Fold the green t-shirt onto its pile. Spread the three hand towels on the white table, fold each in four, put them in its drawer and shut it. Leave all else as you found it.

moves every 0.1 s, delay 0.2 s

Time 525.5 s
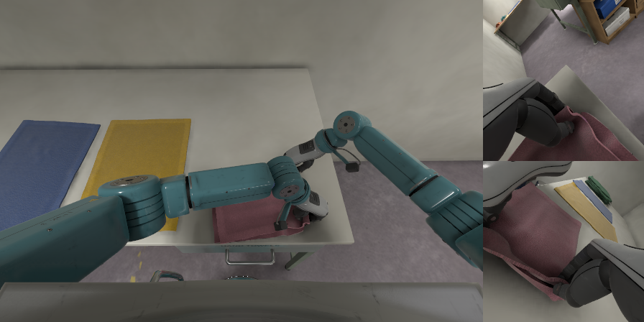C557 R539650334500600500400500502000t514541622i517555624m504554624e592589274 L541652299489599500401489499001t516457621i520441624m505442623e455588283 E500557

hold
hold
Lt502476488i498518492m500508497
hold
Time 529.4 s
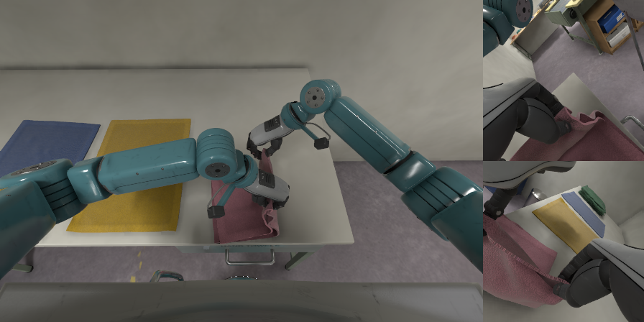C557 R513627334500600500400500499000t514541622i517555624m504554624e582586283 L514628298499600500400499498000t511455622i519444625m503444625e421584286 E500557

R481499493500497500500 L490499495500497500500
R480500494500496500500 L488500495500497500500e486498496
R478504495500496500500 L483504495500496500500m502511495
R477508496500496500500 L480507496500496500500i501521490
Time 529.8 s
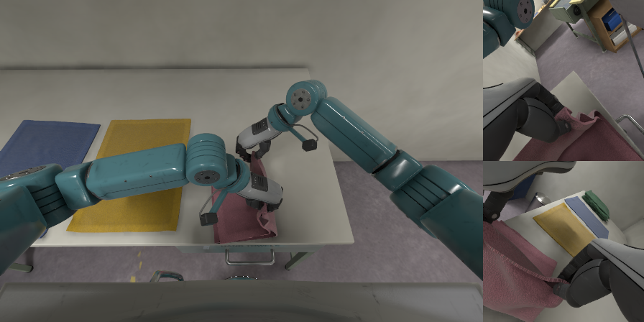C557 R507627332500600500400500495000t514541622i517555624m504554624e578586285 L511627297500600500400500494000t511454622i519443625m503443625e417584284 E500557

R479510497500497500500 L479510497500496500500
R481511498500497500500 L480512498500497500500
R483513498 L483514497500498500500t507475487
R485513498500498500500 L485514498
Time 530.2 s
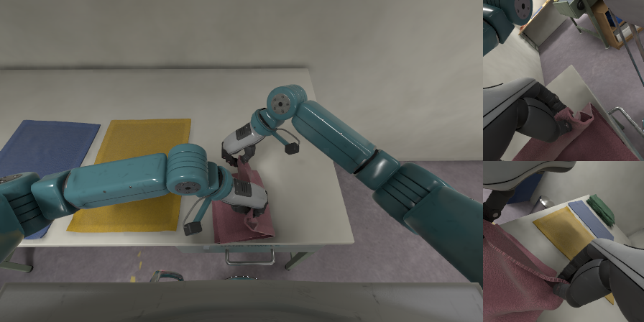C557 R497631330501600500401501489000t514541622i517555624m504554624e571587286 L502630295500600500401500488000t512454622i521443625m503442625e409584280 E500557

R488512498 L488512498500499500500
R492510498 L491509498500499500500
R495506499 L495505499
hold
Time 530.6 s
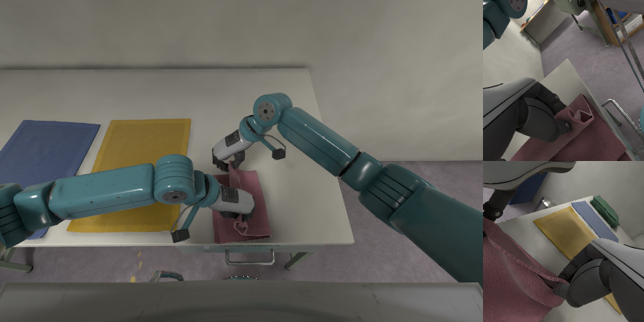C557 R491636329501600499401501486000t514541622i517555624m504554624e565588286 L496636294500600500401500486000t512454622i521443625m503442625e403585276 E500557

R500500500
hold
L500501500
R498503500 L498504500
R497506500 L496506499
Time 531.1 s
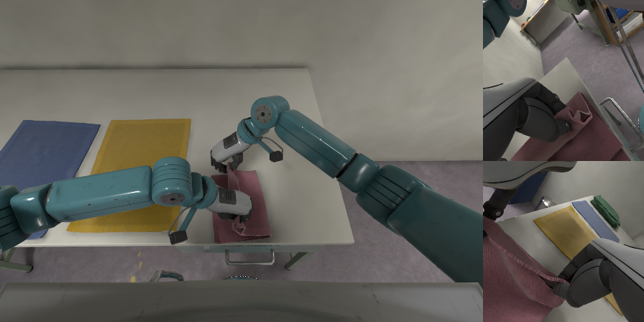C557 R490637329501600500401501486000t514541622i517555624m504554624e564588286 L496636294500600500401500486000t512454622i521443625m503442625e402585275 E500557

R495509499 L494508499
R495510499 L494510499
R495510499 L494511499
R496510499 L495510499
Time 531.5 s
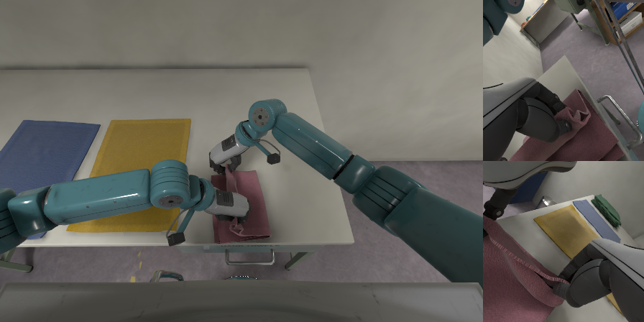C557 R489640329501600500401501486000t514541622i517555624m504554624e562588286 L494639293500600500401500486000t512454622i521443625m503442625e401585274 E500557

R496510499 L495510499
R496510499 L495510500
R497509500 L496509500
R498508500 L497507499
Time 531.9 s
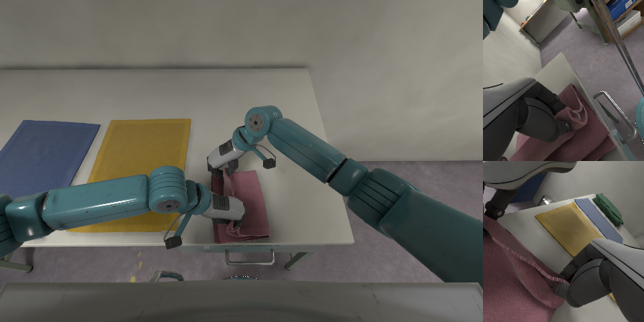C557 R487644328501600500401500486000t514541622i517555624m504554624e560589285 L492644293500600500401500486000t512454622i521443625m503442625e400585272 E500557

L499504499
L500502500
R500500500
hold
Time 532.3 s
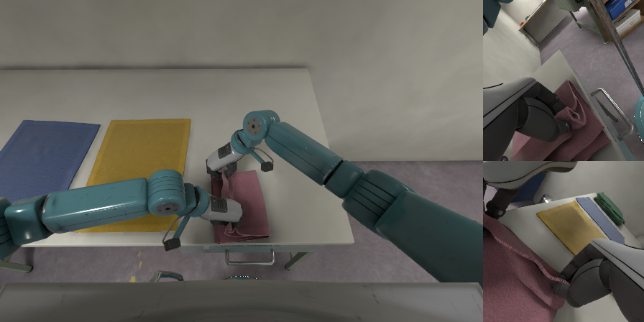C557 R486646328501600500401501486000t514541622i517555624m504554624e558590285 L491646293500600500401500486000t512454622i521443625m503442625e399586271 E500557

Lt506476487
R499500500500499502500t504519492i503484494m501495497 L499500500500500501500t505483492i499516493m502509496
R498500500500499503500t502505499i503494498m500501500 L499500500500500502500t504498499i499506498m501503499
R498500500500500503500t501494502i503503501m500505501 L498500499499500503500t502510502i499498500m501499500
R498499500499500503500t500493502i502504501m500505501 L498500499499500503500t502510502
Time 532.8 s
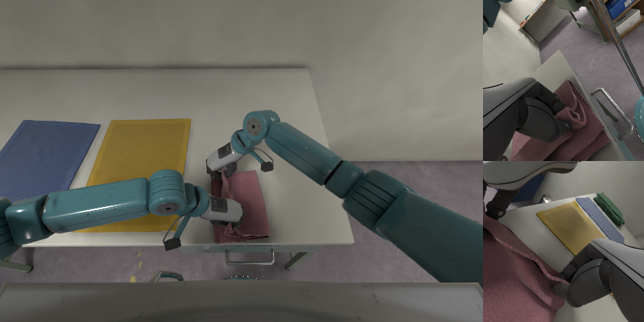C557 R486646328500600500401500486000t514541622i518555625m504554624e558590284 L490646293499600500401499486000t513454622i522444625m503442625e399586271 E500557

R498499500499500503500t500490501i502507500m500508500 L498500500500500503500t502513502i499494500m500496500
R498500499500500503500t500495500i501503500m500503500 L498499500500500503500t501506501i500496500m500498500
R498500499500500503500t500495500i500505500m500505500 L498499500499500503500t500506500i500492500m500494499
R498500500499500503500t500498500i500502500m500502500 L499500500499500503500t500501500i500496500m501497499
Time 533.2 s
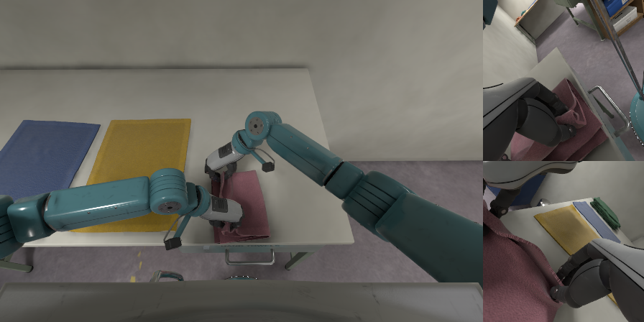C557 R485646328495600499401495486010t515534624i521559625m504560625e558590284 L490646293495600499401495486010t515465624i521441625m504440626e400586271 E500557

R498499500499500503500t500494500i500506500m500505500 L498500500500500504500t500505500i499491500m501492499
R499499500500500504500t500497500i500502500m500502500 L498499500500500504500t500503500i499495500m501495500
R499499500500500504500t500493500i500506500m500506500 L499498499499500504500t500507500i499491500m500492500
R499499500499500504500t500498500i500502500m500503500 L499498499499500504500t500503500i500495500m500496500
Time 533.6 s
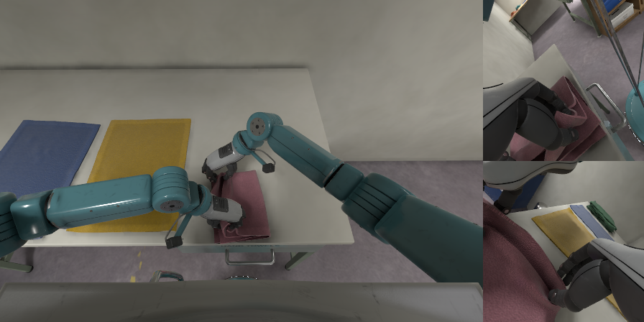C557 R484646328491600498401491486019t515530624i521564625m504564625e558591283 L488646293490600499401490486021t515470625i521434625m504434625e401586273 E500557

R498499499499500504500t500493500i500507500m500507500 L498499500499500504500t500507500i500492499m500492499
R498499499500500504500t500497500i500502500m500502500 L498499500500500504500t500504500m500496500
R498499500500500504500t500493500i500507500m500507500 L499499500500500504500t500507500i500492500m501493500
R499499500499500504500 L499499500499500504500
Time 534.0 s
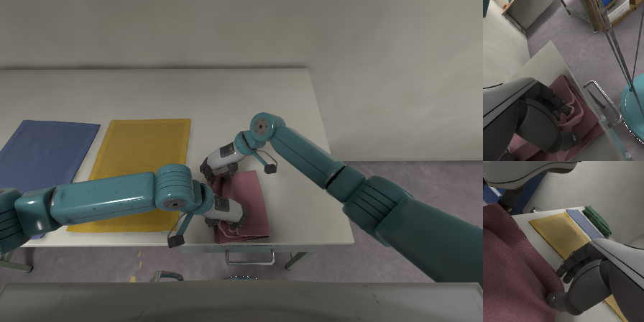C557 R483645328485599497402485486030t516525624i522569625m504570625e559592282 L488645292484599498402484486035t515476625i521426625m504426625e402585274 E500557

R499499500 L499499500
L499499500500500501500i499499500
Lt500497500i500498500m500498500
L500500500t500492499i500503500m500501500
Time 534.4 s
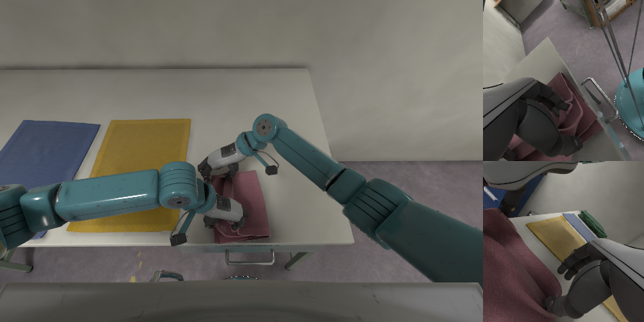C557 R482645328480598497403480486042t516519624i522576625m504576625e559592282 L487645292480598497403479486049t515482625i521419625m505419625e404585276 E500557

Lt501487498i500508500m500504500
Lt501483496i499512499m500506499
Lt501488497m500505499
Lt500496500i500504500m500503500
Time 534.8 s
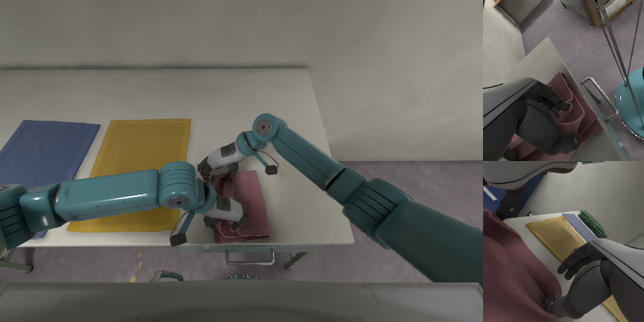C557 R482645328480598497403480486043t516518624i522576625m504577625e559592282 L487645292479598497403479486040t515475624i521421625m504420625e404585276 E500557

Lt500502502
Lt499504502i500499501m500501501
Lm500502500
Lt500502500m500502500
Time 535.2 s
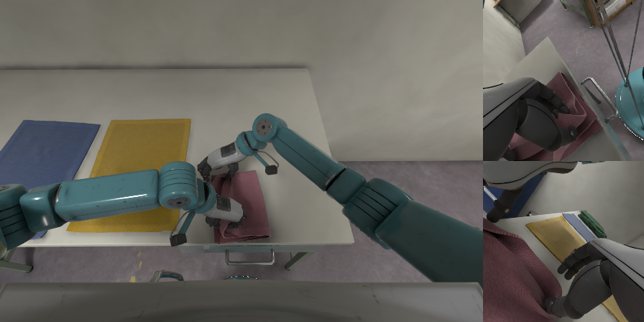C557 R482645328480598497403480486043t516518624i522576625m504577625e559592282 L487645292479598497403479486024t516466622i521429625m504425624e404585276 E500557

Lt500502500
hold
R497501500 L497501499t500502501i500499500
R494501499 L494501499
R490501498 L491501498
R489502498 L489501498t500501500
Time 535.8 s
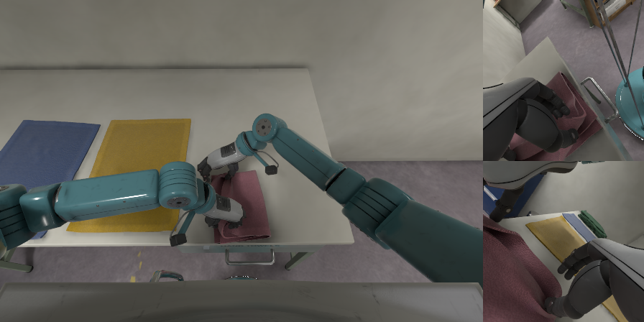C557 R482645328480598497403480486043t516518624i522576625m504577625e558592282 L486645292479598497403479486028t515470623i521429625m504427625e403585276 E500557

R487502498 L487502498
R486501498 L486501498
R486500498 L485501498
R486500498e492496503 L485500498
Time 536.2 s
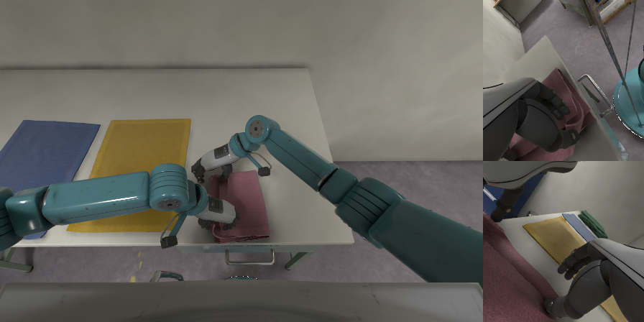C557 R478646327480598496403480486043t515518624i522576625m504577625e555592282 L483645292479598497403479486029t515471624i521428625m504427625e399584273 E500557

R486500498e494494506 L485500498t500509500i500498500m500499500
R485500498e494493507 L484500498t500511500i500496500m500497500
R486499498e494493505 L486500498
R489499498e494494504 L488499498
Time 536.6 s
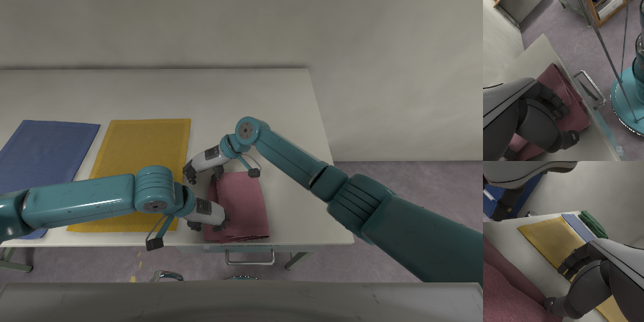C557 R471646326480598497403480486043t515518624i522576625m504577625e551590283 L476645290479598497403479486032t515473624i521427625m504427625e394581271 E500557

R491495499e496495504 L490495498
R491492499e499495504 L491492499
R492488499e502494506 L492489500
R494487499e504492508 L494487499
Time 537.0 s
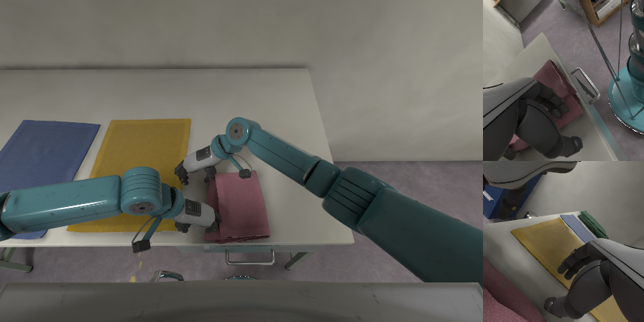C557 R466645325480598497403480486043t515518624i522576625m504577625e549588285 L470645289480598497403479486044t515482624i521424625m504424625e390579268 E500557

R495488499e504492507 L495487499
R496490499e503493506 L496490499
R498494500e502496503 L497494500
Re501498501
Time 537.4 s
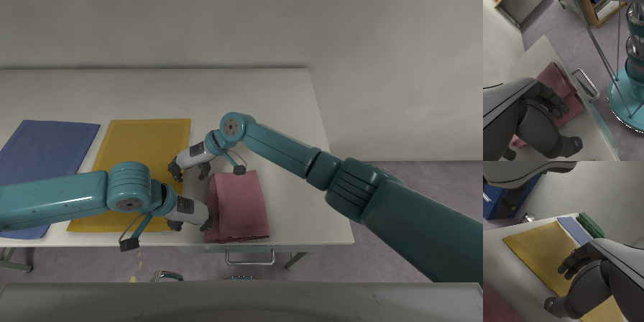C557 R463640325480598497403480486043t515518624i522576625m504577625e549584288 L467639289480598497403479486044t515482624i521424625m504424625e386575267 E500557

R500500500
hold
Rm500499500
R506498502500505500500 L498499503500496499500
R514496505500511499500i500499500 L495497507501492498500
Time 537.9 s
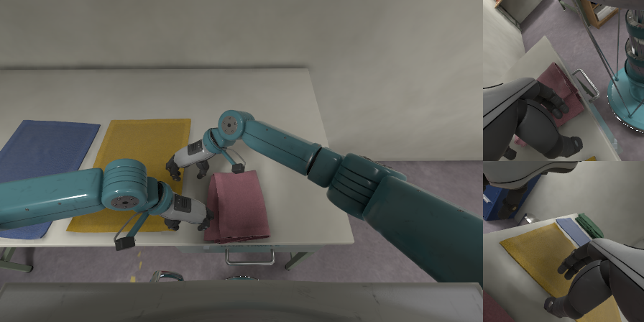C557 R463638325480598497403480486043t515518624i522576625m504577625e550583289 L467638289479598497403479486044t515482624i521424625m504424625e386575267 E500557

R522494507500514498500 L493495510501489498500
R525493508500515498500 L491494511501489498500t500499500i500501500m500501500
R528493510499515499500 L490493513501489498500
R530492511499515499500t500501500 L489493514501489498500
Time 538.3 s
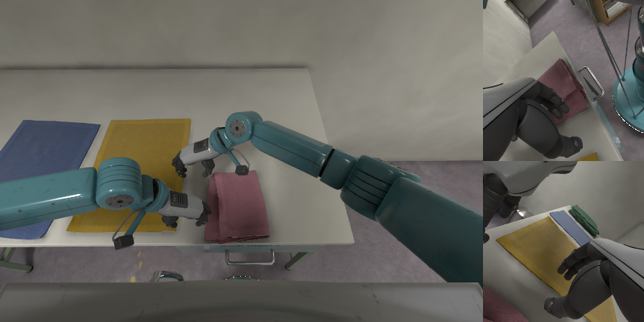C557 R468637327481598499402481499043t515518624i522576625m504576625e558585289 L465637292482598496405481476044t515482624i521424625m504424625e384573266 E500557

R532491512500515498500 L489492515501488497500t500497500i500501500
R533491512500515498500m500499500 L488492516501488497500t500500501
R534492512499515498500t500503500i499497500 L489493517501489498500t500498500i500502500
R534493513499515498500t500501500i500499500 L490493518501489498500t500501500i501500500
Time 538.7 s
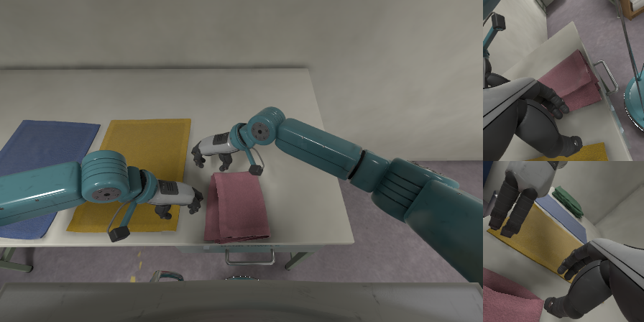C557 R479634331483599502403483518043t515518624i522575625m504576625e571585288 L461634297485599495409484463042t515481624i521425625m504425625e380571263 E500557

R533493513500515498500 L491493519502489498500m500501501
R532494512500515498500i500501500 L492494519502489498500t500501500
R530495511500515499500 L495496520502489498500
R529497511499515499500 L496497521502488498500
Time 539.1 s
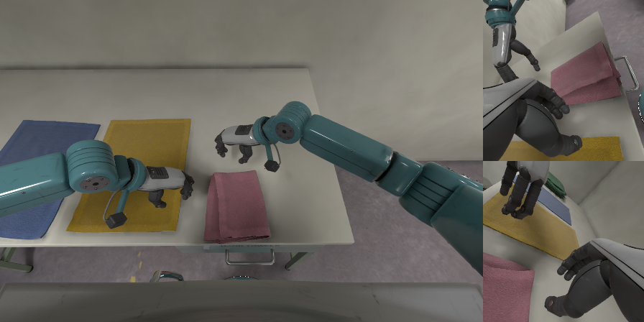C557 R495630337487599505410486542040t516520624i521574625m504575625e582584285 L456631305490599494417489446041t515481624i521426625m504425625e378568261 E500557

R530498512499515499500 L497496524502487498500
R531497513499515499500 L497497527502486498500i499500500
R532497512499515499500 L498497530503486499500e507503510
R532497513499515499500 L498497533503487499500
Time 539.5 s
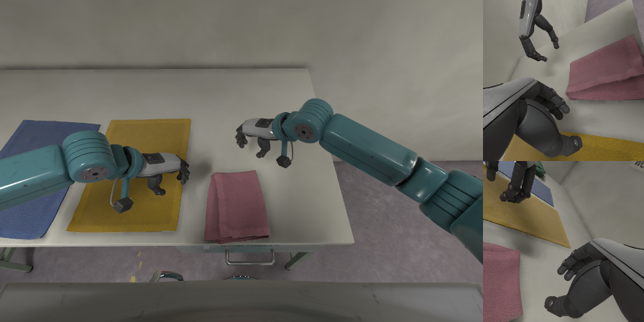C557 R508628342490599507421488561040t516519624i521575625m504575625e590585281 L455629314494600496427493432041t515481624i522425625m504426626e379569262 E500557

R533498513499515499500e514496494 L498497535503487499500
R532498513499515499500e513496494 L498497536503487499500
R531498513500516499500e510497494 L498497536503486499500
R530499512500516499500e508499494 L498497536503486498500
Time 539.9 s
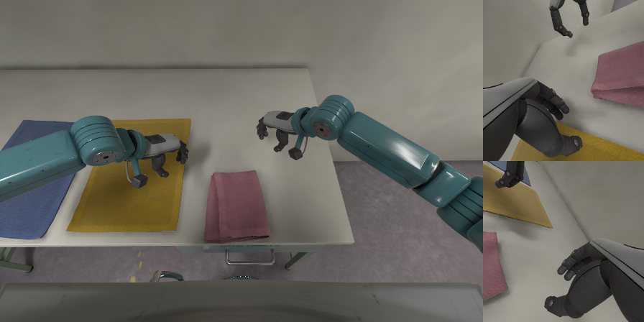C557 R522627347493599507437490577040t516519624i521575625m504575625e596584278 L454628328497600498442497418041t515481624i521425625m504426626e383571266 E500557

R528498511499515500500 L499498534503487498500
R527498511499515500500 L498498532503487499500
R524499510499515499500 L499498529503487499500
R521499509499515499500 L499498526503486499500
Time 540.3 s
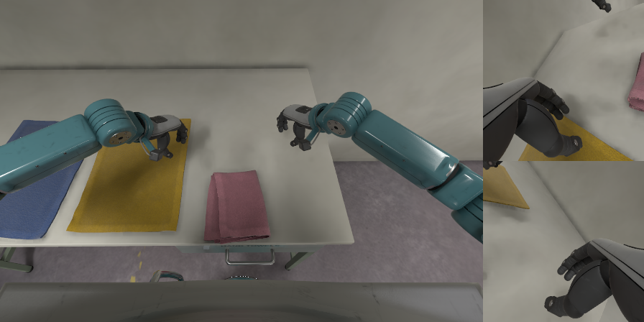C557 R535626352495600508456491589040t516519624i521575625m504575625e599583276 L453627343500600501460501409041t515481624i521425625m504426626e389574272 E500557

R517499507500516499500 L499499521503486499500
R514499506500515499500 L499500516503487499500
R508499503500510499500 L499500509502491499500
hold
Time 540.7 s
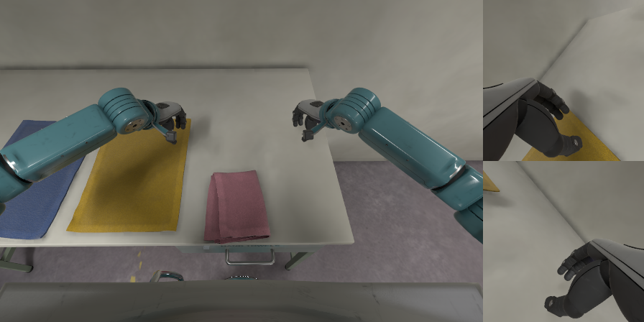C557 R544626356498600507477492597040t516519624i521575625m504575625e600584275 L453626354501600505479505402041t515481624i521425625m504426626e395577276 E500557

hold
R500500500500500500500 L500500500
hold
B500505500
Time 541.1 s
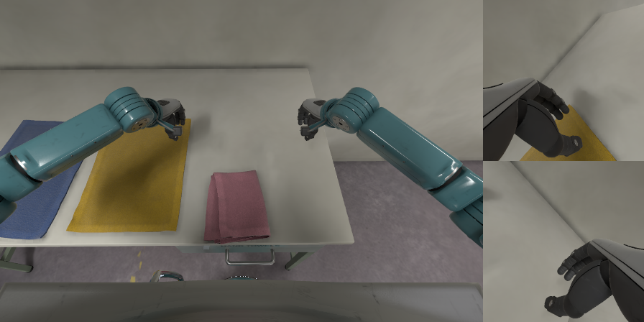C557 R546626357499600508486492599040t516519624i521575625m504575625e599584275 L452626357501600507487507401041t515481624i521425625m504426626e397578277 E500557

B501514500
R498500500 B501525500
B502535500
B502544500
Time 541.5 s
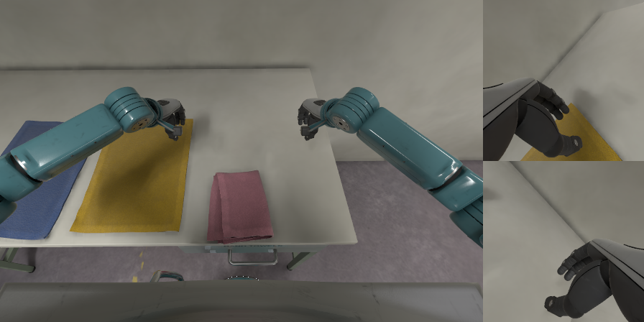C557 R546626357499600508486492599040t516519624i521575625m504575625e599584275 L452626357501600507487507401041t515481624i521425625m504426626e398578277 E500557

B502552500
B503559500
B503563500
B503565499
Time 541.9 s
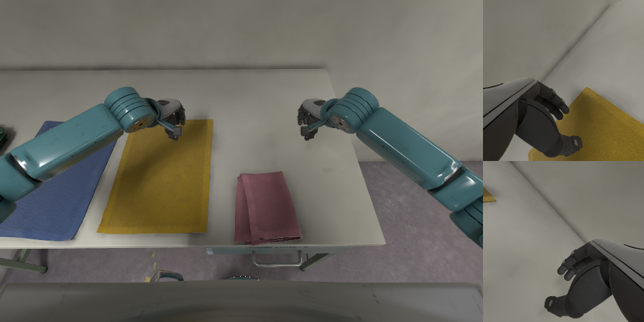C557 R546626357499600507486492599040t516519624i521575625m504575625e602584275 L452626357501600507487507401041t515481624i521425625m504426626e400578277 E500557

B503565499
B503564500
B503561500
B503555500
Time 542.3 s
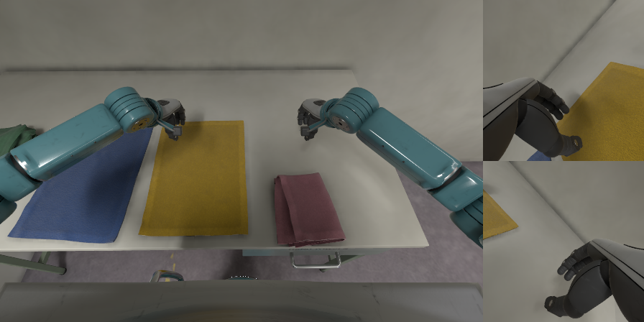C557 R546626357499600507486492599040t516519624i521575625m504575625e602584275 L452626357501600507487507401041t515481624i521425625m504426626e401578277 E500557

B502548500
B502540500
B502531500
B501520500
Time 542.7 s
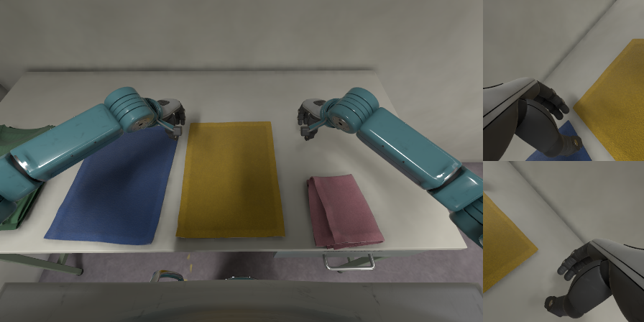C557 R546626357499600507486493599040t516519624i521575625m504575625e601584274 L453626357501600507486507401041t515481624i521425625m504426626e400578277 E500557

B500509500
hold
hold
hold
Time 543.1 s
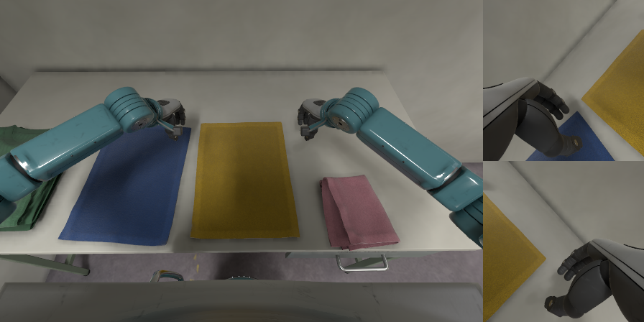C557 R546626357499600507486492599040t516519624i521575625m504575625e599584275 L453626357501600507486507401041t515481624i521425625m504426626e397578277 E500557

hold
hold
hold
R495506509499502500500 L505506508499498500500
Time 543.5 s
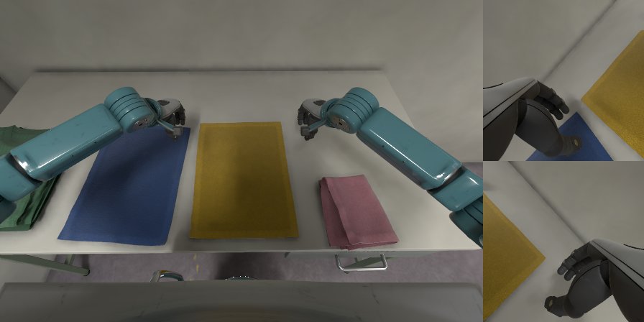C557 R546626357499600507486492599040t516519624i521575625m504575625e599584275 L452626357501600507487507401041t515481624i521425625m504426626e397578277 E500557

R488512519498503500500 L510512517498497500500
R483516528498504500500 L515517525498496500500
R481518532498504500500 L517519529498496500500
R479520533498504500500 L519520531499496500500
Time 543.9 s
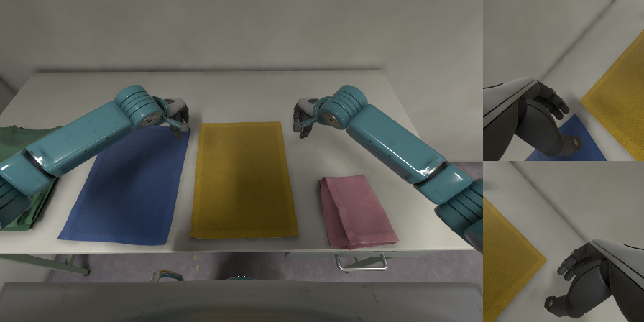C557 R543629362499600506489494599040t516519624i521575625m504575625e594585278 L455629362501600505489505401041t515481624i521425625m504426626e401579280 E500557

R480521533498504499500 L519521531499496501500
R482522530499504499500 L517521528499496501500
R484521526499504500500 L514520524499496500500
R489518517499504500500 L510518516499496500500
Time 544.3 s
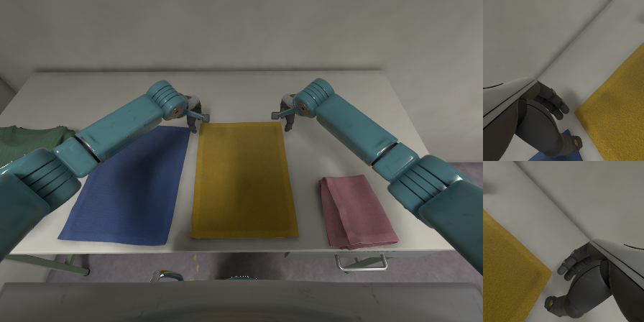C557 R535638376500600502495498600040t516519624i521575625m504575625e577584287 L463638374500600502495502400041t515481624i521425625m504426626e418580288 E500557

R493515510 L506516510499497500500
R497515506500501500500 L503515506
R498515504 L502514504
R498514503 L502514503
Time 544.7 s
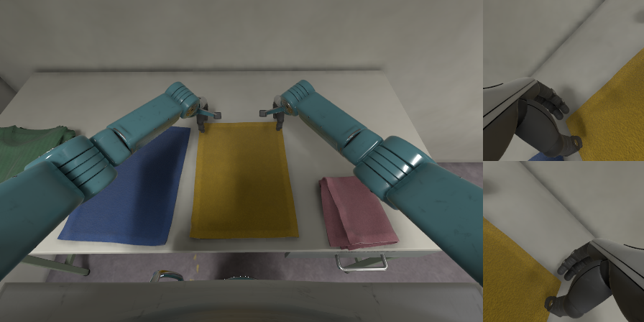C557 R530645382500600500499500600040t516519624i521575625m504575625e561579293 L466646380500600499500499400041t515481624i521425625m504426626e433578293 E500557

R498513502 L502513502
R498511502 L501511501
R499508501e471481506 L500508501
R500504499e482487503 L500504501
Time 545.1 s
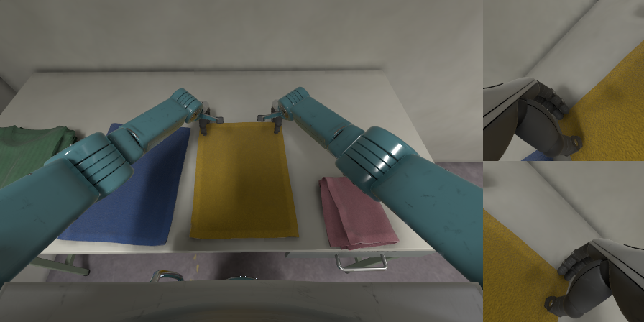C557 R530651383500600500499500600040t516519624i521575625m504575625e553575295 L467651381500600500500500400041t515481624i521425625m504426626e440577294 E500557

R501502499500501499500e493496500 L500503500m500499500
Li501500500
hold
Lt500499500
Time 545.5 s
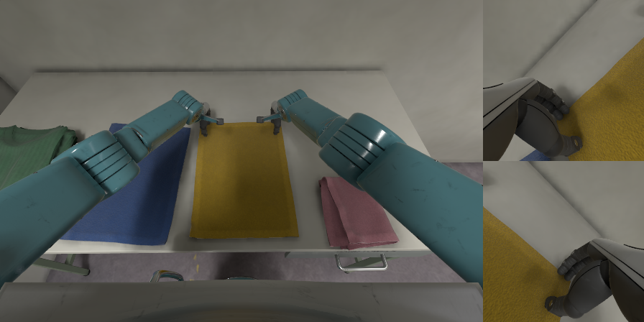C557 R529652384500600501500499600040t516520624i521575625m504575625e545570297 L467652382500600500500500400040t515481624i521426625m504427625e443577295 E500557

Rt499499501m500500501 Lm500498500
Rt500502500i500498500 Lt500497500i500501500m500501500
Rt500510498i500493499m500497499 Lt501490498i500506499m500503499
R501503499t501518496i500488498m500494498 Lt501483497i499510498m500506499
Lt501482496i499511498m500506499
Rt501513497i500491498m500494499 Lt501483496i499511498m500507499
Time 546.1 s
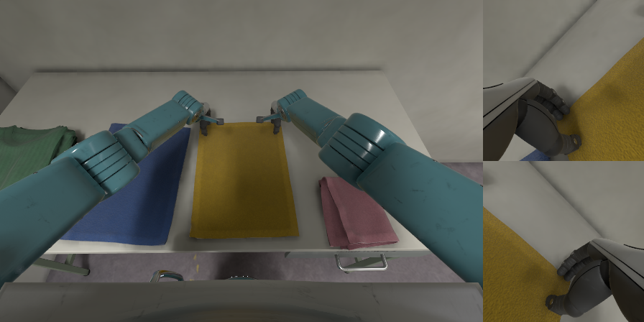C557 R530652384500600500500500600032t515525624i521570625m504573625e544570297 L467652382500600500500500400033t515476623i521429625m504428624e443577295 E500557

Rt500505499i500496499 Lt501491498i500507499
Rt500502500i500497500m500497500 Lt500497500m500504500
Rt499498502i500500501m500499501 Lt500502502i500500501
Rt500500501i500499501m500498501 Lt500503502i500500501m500502501
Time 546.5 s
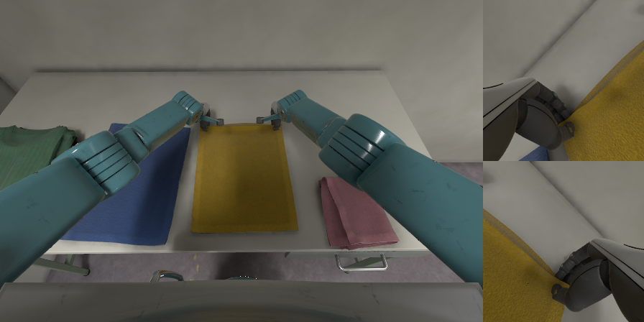C557 R530653383500600500500500600010t516539621i521561623m504566623e545570297 L467652382500600500500500400007t516459620i520440623m504436623e443577294 E500557

Rt500500501 Lt499504502i500499501
Rt500503499i500497499m500497500 Lt499502501i500500501m500502501
Rt500501500i500498500 Lt499503501
Rt500505499i500495499m500496500 Lt500498500i500502500m500502500
Rt500505499 Lt500498500m500502500
Rt501513496i499491497m500495499 Lt501493498i500505499m500503499
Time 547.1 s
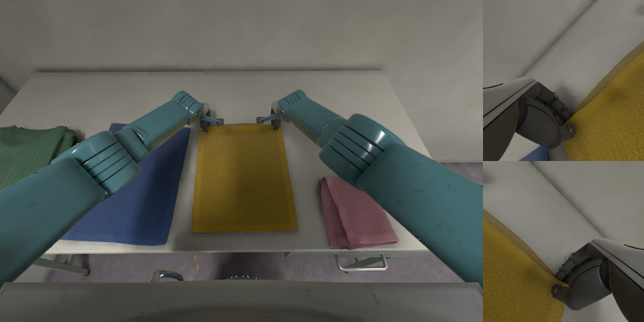C557 R530652384500600500500500600007t516539622i521559624m504562624e545570297 L467652382500600500500500400008t516463622i520441624m504439624e443577295 E500557

Rt501514495i499490497m500495499 Lt501490497i500507498m500504499
Rt502518492i499487495m500493498 Lt502484493i500511496m500507498
Lt502483493i500511496
Rt503522489i499484493m501492497 Lt502478490i499515494m500508497
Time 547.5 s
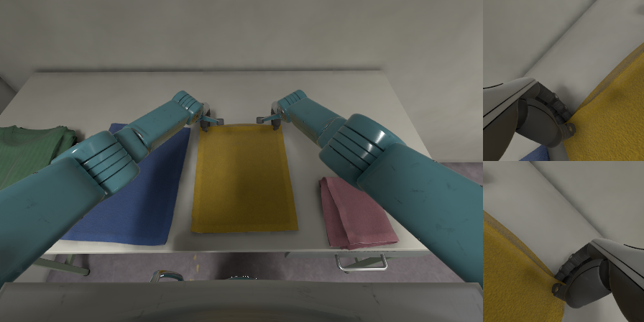C557 R530652384500600500500500600003t516541622i521557624m504559624e545570297 L467652382500600500500500400003t516460622i521443624m504442624e443577295 E500557

Rt503523489i499483493 Lt502477489i499516493m500508497
Rt503524489m500492497 Lt503476489i499517493m500508497
Ri501482493m500492497 Lt503475488m501509497
Rt504525488
Ri501481492m501491497 Lt503474488i498518492
